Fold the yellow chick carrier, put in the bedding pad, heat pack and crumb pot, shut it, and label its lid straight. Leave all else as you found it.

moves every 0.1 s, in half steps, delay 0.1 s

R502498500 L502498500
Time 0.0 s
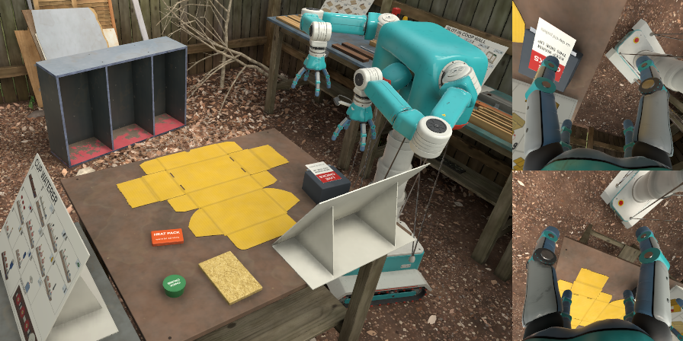C534 R571680678500600501521501402126t500427623i572500623m500572623r428500623e572636748 L603691601500600501479499598126t500573623i573500623m500427623r427500623e640653540

B500500498
B500500493
B501500484
B502500475
R502496502 L500496502 B502499469
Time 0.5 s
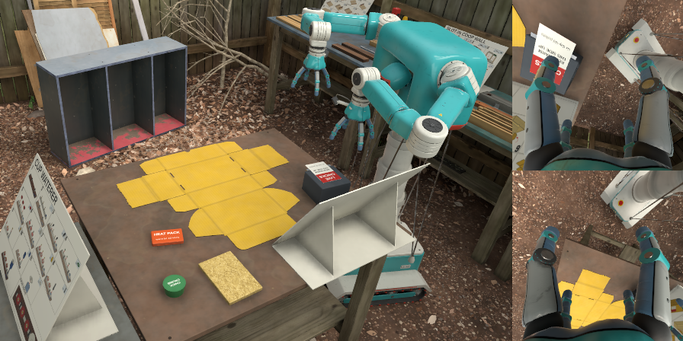C534 R571680680500600501519501402126t500427623i572500623m500572623r428500623e573637750 L601692603500600501482499598126t500573623i573500623m500427623r427500623e637653540

B502498463
B503497457
R500498502 B503495451
L500498502 B503494446
B504492442
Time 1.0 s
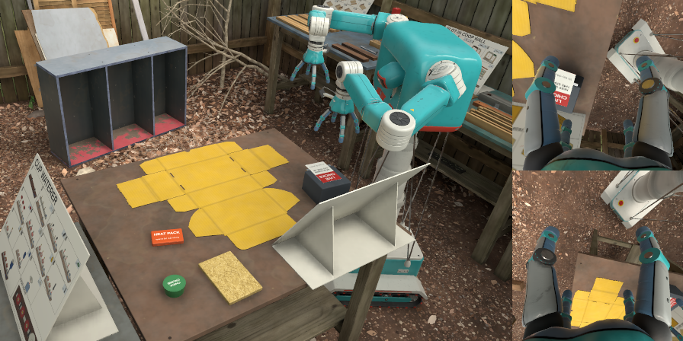C534 R571680693500600501505501400126t500427623i572500623m500572623r428500623e584637763 L590691613500600501496499600126t500573623i573500623m500427623r427500623e616653546

B505489439
B505487435
R500498502 L500498502 B506485432
B507483430
B507480432
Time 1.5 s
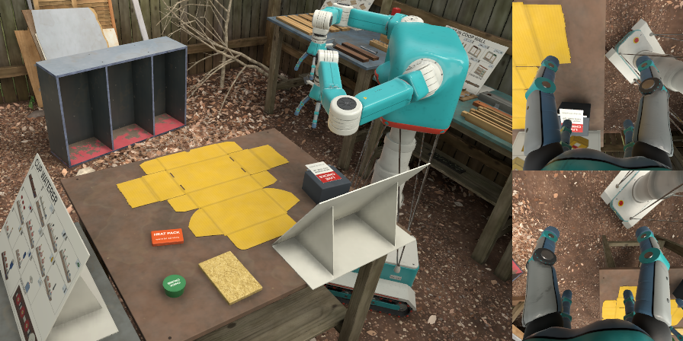C534 R579680720500600501475501403126t500427623i572500623m500572623r428500623e608637781 L573691637500600501525499597126t500573623i573500623m500427623r427500623e582653563

B506478434
B507475434
B507472437
B506469437
B505467438
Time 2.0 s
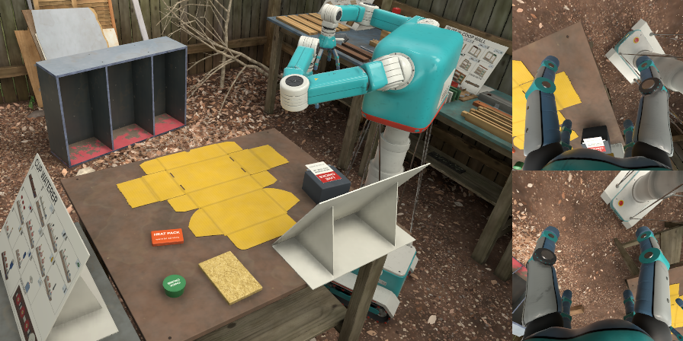C534 R592680746501600501446501416126t500427623i572500623m500572623r428500623e640636794 L561692669501600500554499584126t500573623i573500623m500427623r427500623e546653596

B505463443
B505461445
B504458447
B503456450
L502498500 B503453456
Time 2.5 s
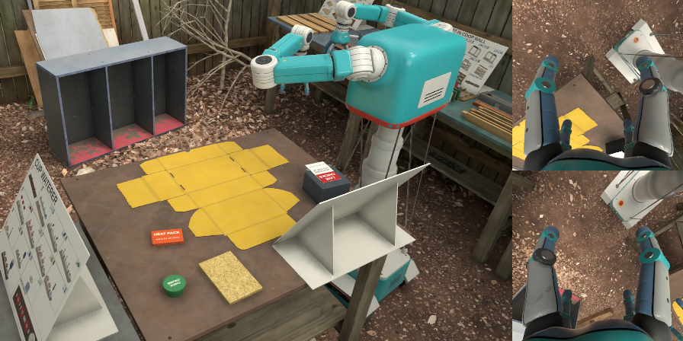C534 R609680763501600500426501433126t500427623i572500623m500572623r428500623e671637797 L558691697501600500574499567126t500573623i573500623m500427623r427500623e523653635

R502498500 B502451461
L500498500 B501449465
B501447470
B501444478
R498498500 B501443484
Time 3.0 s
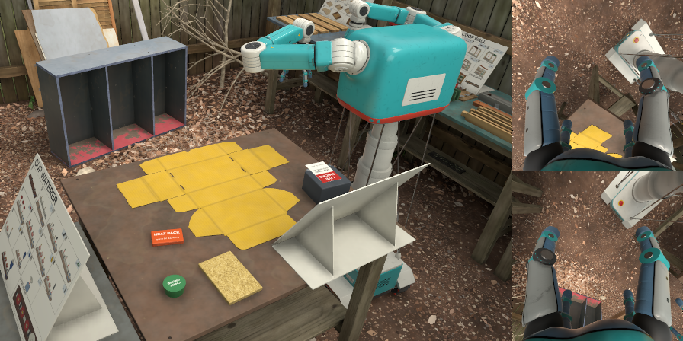C534 R627680775501600500412501452126t500427623i572500623m500572623r428500623e694637794 L562691723501600500588500547126t500573623i573500623m500427623r427500623e514653669

B501441488
B501441483
B501441478
R502498500 B502441478
B505441480
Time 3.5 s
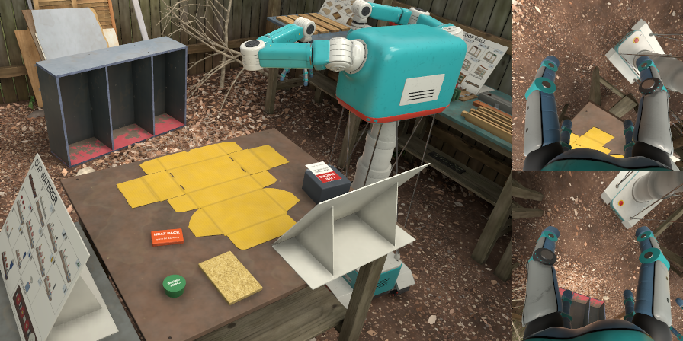C534 R629680775501600500411501455126t500427623i572500623m500572623r428500623e697636792 L563692725501600500589500545126t500573623i573500623m500427623r427500623e513653674

B509440490
L502498502 B515439517
B518439531
R496496496 B521439538
L502496496 B524440543
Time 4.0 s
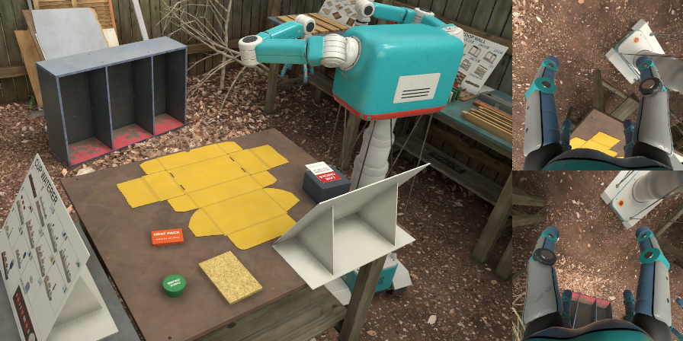C534 R633680781501600500408501460126t500427623i572500623m500572623r428500623e703637792 L564692734501600500592499540126t500573623i573500623m500427623r427500623e511653686

B528441548
L498498498 B532443551
B536444554
B539446557
B543448561
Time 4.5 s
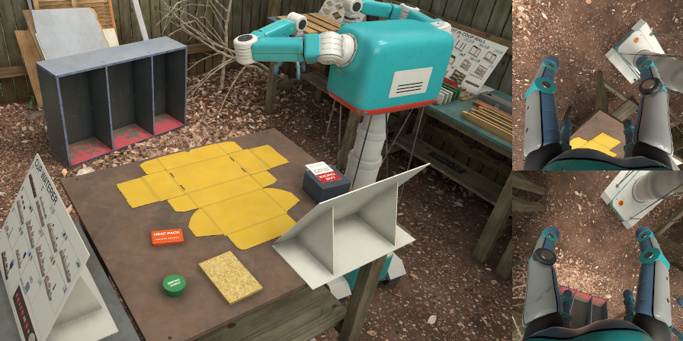C534 R620680791501600500412501453126t500427623i572500623m500572623r428500623e690637808 L555691740501600500588499547126t500573623i573500623m500427623r427500623e506653688

R498498498 B547450563
L498500500 B550452566
B553455569
B556457571
B558460574
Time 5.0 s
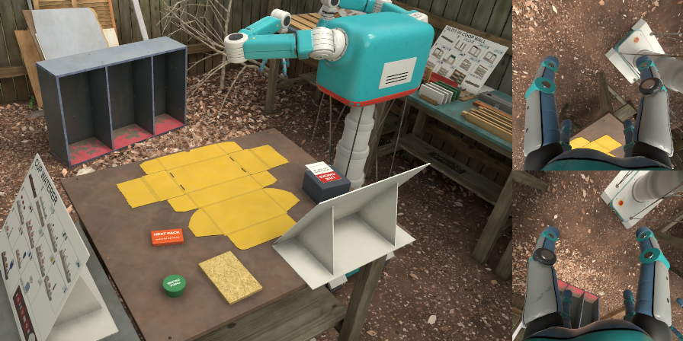C534 R595680807501600501419501441126t500427623i572500623m500572623r428500623e663637832 L538691747500600500581499558126t500573623i573500623m500427623r427500623e497653689

R498498500 B560463577
B561466578
B562469579
B563473582
L500498498 B565477583
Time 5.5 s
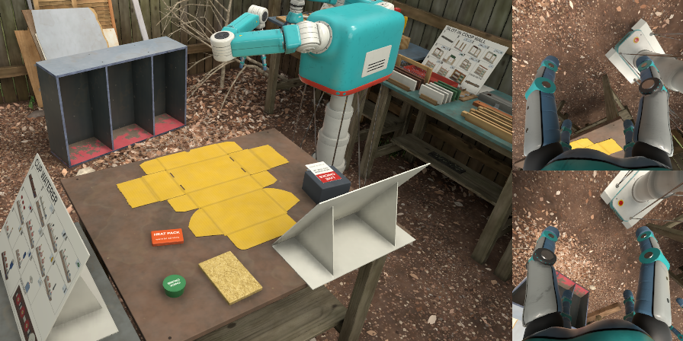C534 R558680824501600501431501428126t500427623i572500623m500572623r428500623e622637860 L513691755500600500569499572126t500573623i573500623m500427623r427500623e484653690

L498498498 B566480585
B567484587
R500498498 B568488587
B570492588
B572496589
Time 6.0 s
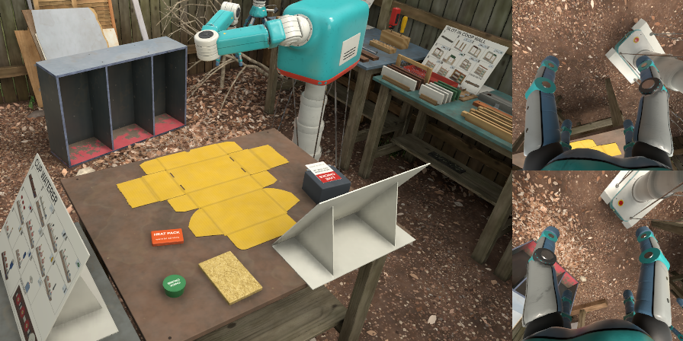C534 R518680834500600501446501416126t500427623i572500623m500572623r428500623e569637883 L487691757500600500555499584126t500573623i573500623m500427623r427500623e469653688

B573500590
L500498498 B574504588
B575508581
B576510573
L500498498 B577512563
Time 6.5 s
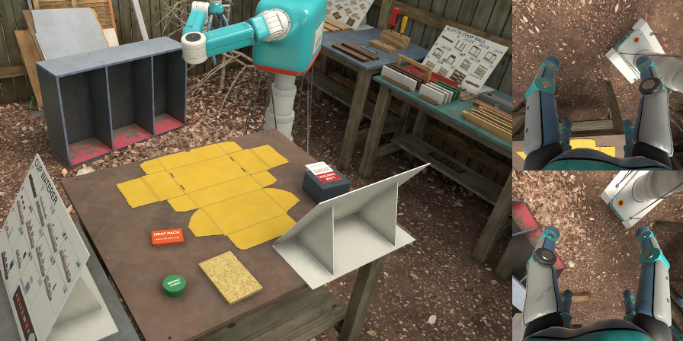C534 R459680830500600501474501403126t500427623i572500623m500572623r428500623e501637892 L453691747500600500526500596126t500573623i573500623m500427623r427500623e457653677

B577514552
B577515544
B576515538
B575516537
B574518535
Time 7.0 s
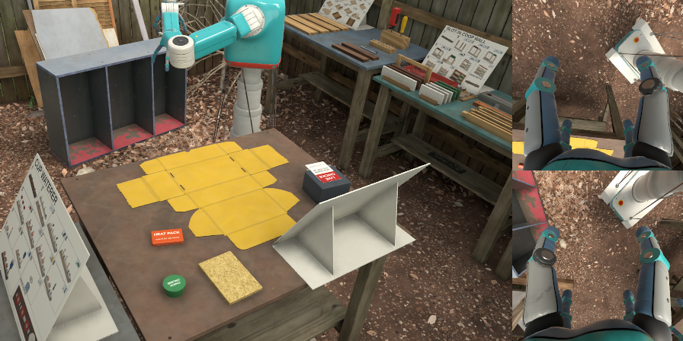C534 R413680815500600501497501400126t500427623i572500623m500572623r428500623e431637883 L426691733500600501503499600126t500573623i573500623m500427623r427500623e447653664

B572518535
L500498500 B570519534
B569520532
B567521530
B564522529
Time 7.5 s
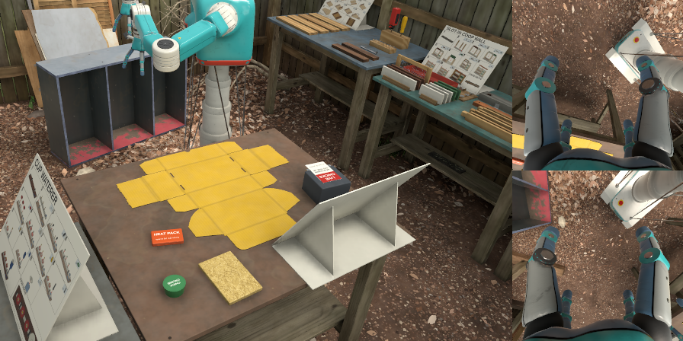C534 R371680792500600501518501402126t500427623i572500623m500572623r428500623e374637863 L400691715500600501482500598126t500573623i573500623m500427623r427500623e435653652

B561523527
B557524524
B555525522
B552525520
B549526518
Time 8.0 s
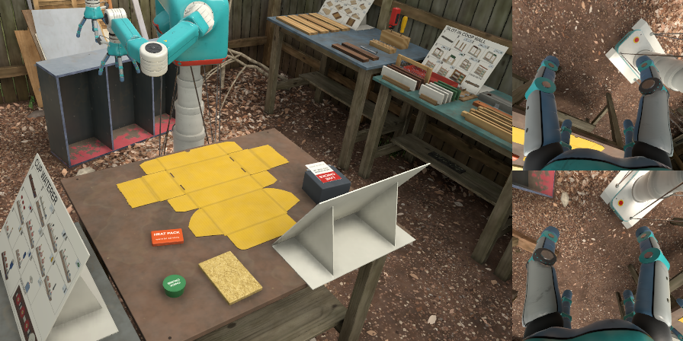C534 R335680764500600501537501407126t500427623i572500623m500572623r428500623e328637836 L380691694500600501463499593126t500573623i573500623m500427623r427500623e426653640

B545527515
B541528512
B537528509
B533529507
B529530504
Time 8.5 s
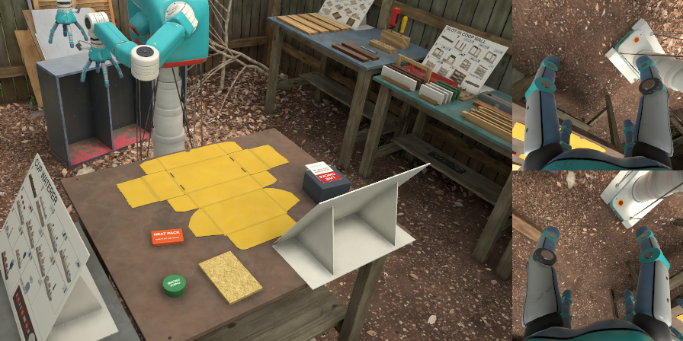C534 R315680741500600501549501413126t500427623i572500623m500572623r428500623e297637811 L368692677500600501451499587126t500573623i573500623m500427623r427500623e421653630

B525531500
L502496502 B522531497
B518532495
B514532492
B510533488
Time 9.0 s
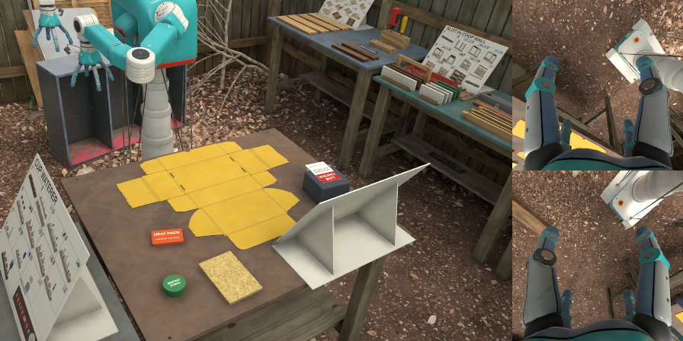C534 R304680727500600501555501417126t500427623i572500623m500572623r428500623e281637794 L362692667500600501445499583126t500573623i573500623m500427623r427500623e419653624

B506533484
B503534482
B501533487
B500533498
B501532511
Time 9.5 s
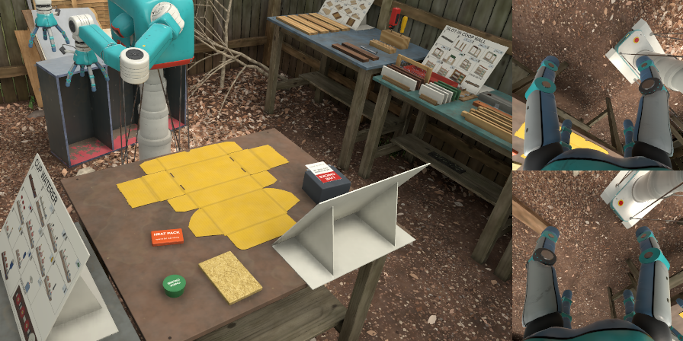C534 R302680727500600501554501416126t500427623i572500623m500572623r428500623e278637794 L358691667500600501446499584126t500573623i573500623m500427623r427500623e414653622

B502532521
B503533524
R500498500 B505534527
L502498500 B506535529
B507537527
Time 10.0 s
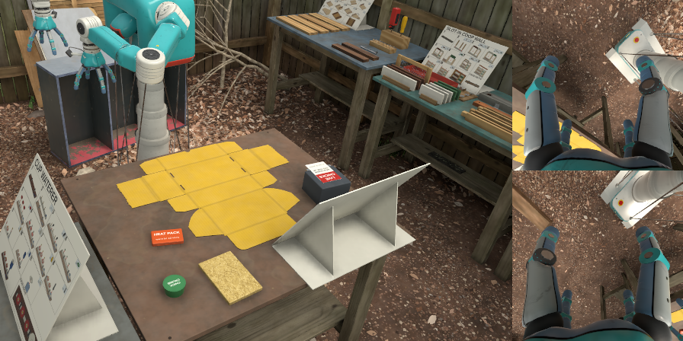C534 R304680715500600501564501423126t500427623i572500623m500572623r428500623e273637780 L368691662500600500436500577126t500573623i573500623m500427623r427500623e426653624

R500498500 B508538530
B510540534
B512542537
B514543542
L502498500 B515545546
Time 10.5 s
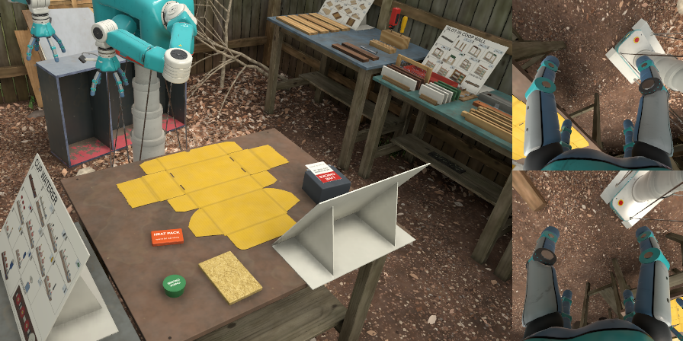C534 R310680695499600501578501437126t500427623i572500623m500572623r428500623e267637754 L383691656500600500422499563126t500573623i573500623m500427623r427500623e448653630

B516547550
R502498500 B518549553
B518550555
B518552560
B519554561
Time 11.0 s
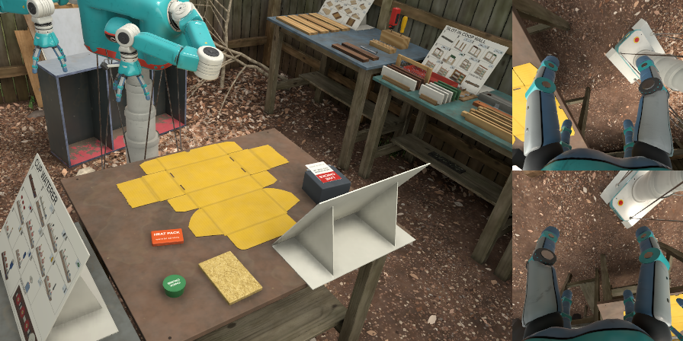C534 R322680671499600501591501458126t500427623i572500623m500572623r428500623e266637715 L402692651500600500409499542126t500573623i573500623m500427623r427500623e473653643

L502498500 B519557561
B518559563
R502496500 B518561563
B518564561
B517566561
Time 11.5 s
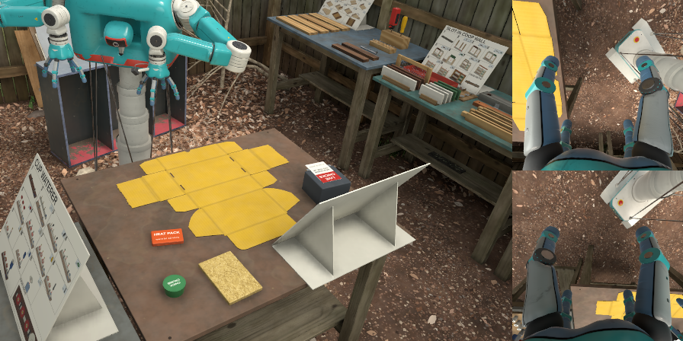C534 R347680643499600500600501491126t500427623i572500623m500572623r428500623e277637669 L429691651499600500400499509126t500573623i573500623m500427623r427500623e497653665

B517568562
B517571560
B516573557
B515576554
R500498502 B514578551
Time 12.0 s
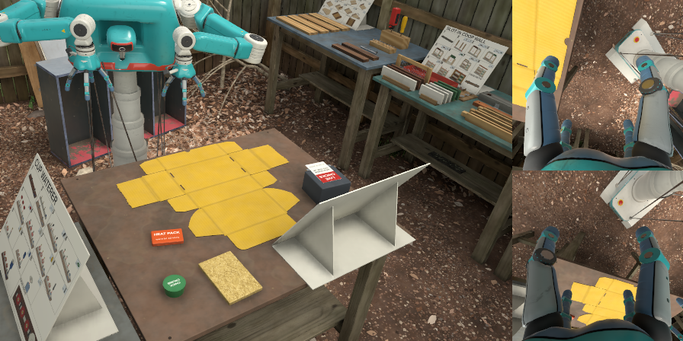C534 R375680625499600500598501521126t500427623i572500623m500572623r428500623e301636629 L451692657499600500402499479126t500573623i573500623m500427623r427500623e512653691

B513581547
B512583543
B511585539
B509587534
B508589530
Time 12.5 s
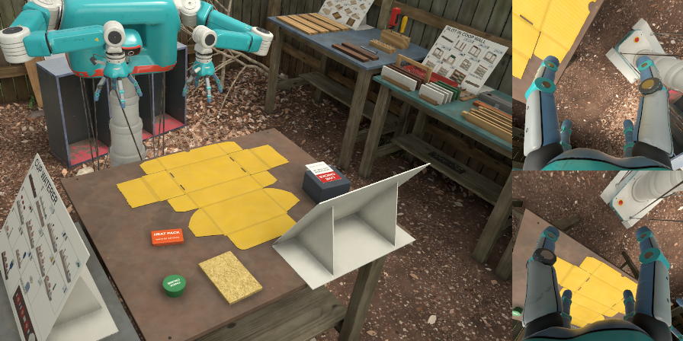C534 R402680616499600500590501544126t500427623i572500623m500572623r428500623e330637602 L468692666499600500410499456126t500573623i573500623m500427623r427500623e518653714

B507591524
B506593518
B504594513
B502595507
L500496502 B501597500
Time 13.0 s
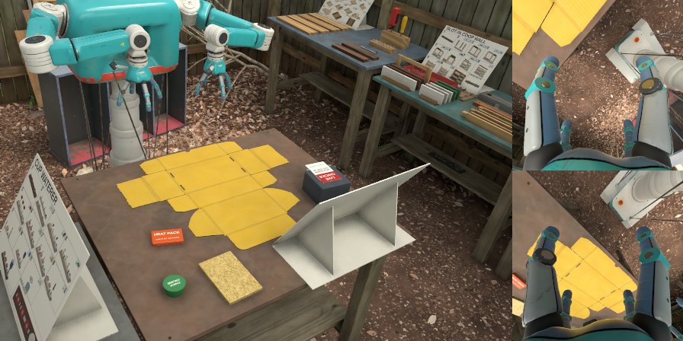C534 R418680613499600500583501556126t500427623i572500623m500572623r428500623e352637588 L476692672499600500417499444126t500573623i573500623m500427623r427500623e519653729

R496496504 B500598494
B499599488
hold
hold
hold
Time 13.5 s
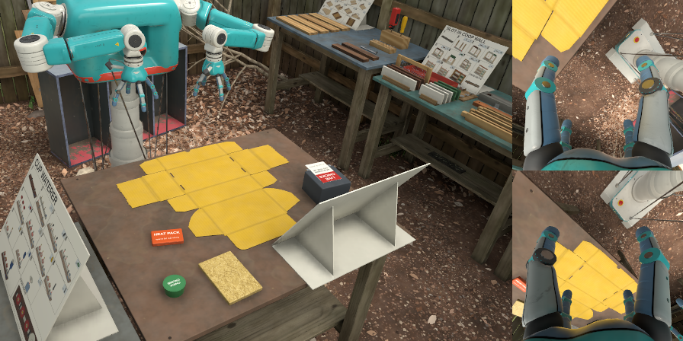C534 R415680613499600500584501554126t500427623i572500623m500572623r428500623e348637589 L475691670500600500416500446126t500573623i573500623m500427623r427500623e520653726

hold
hold
hold
hold
hold
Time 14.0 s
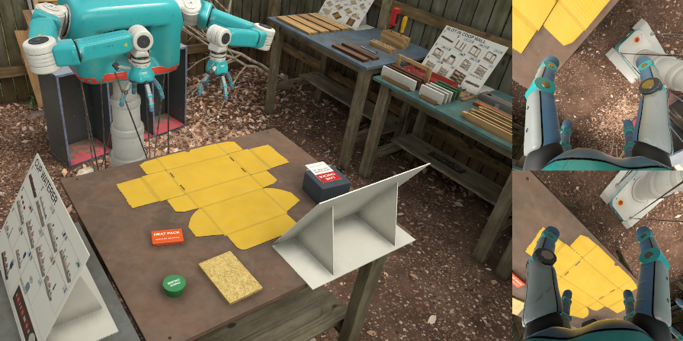C534 R417680612499600500584501555126t500427623i572500623m500572623r428500623e354637587 L477692670499600500416499446126t500573623i573500623m500427623r427500623e520653730

hold
hold
R500502500 L502502500 B500501487
R488512493500504500500e490524495 L495512486500504500500e499512486
R470526496500506498500e482552493 L483524481500506498500e498528474
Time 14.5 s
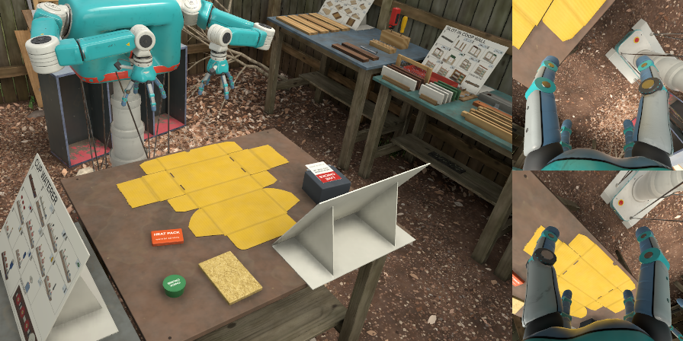C534 R420681614499600500582501557126t500427623i572500623m500572623r428500623e355637588 L478693673499600500418499443126t500573623i573500623m500427623r427500623e519653733

R480540495500506500500e486566495 L489540489e499542480
R508552499502498502500e506568498 L506552500500500502500e504546502
R514550505e518566501 L505548512500496500500e507544513
R507538509498496500500e516558501 L501536518500496500500e505540510
R506524504e512546499 L501526510e506532506
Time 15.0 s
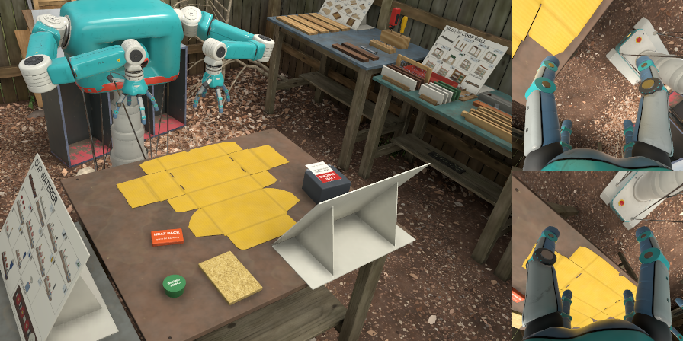C534 R414693614499600500585501553126t500427623i572500623m500572623r428500623e348653589 L475705670499600500415500447126t500573623i573500623m500427623r427500623e521663725

R506510500e510526501 L502512504500498500500
hold
hold
hold
R500500502
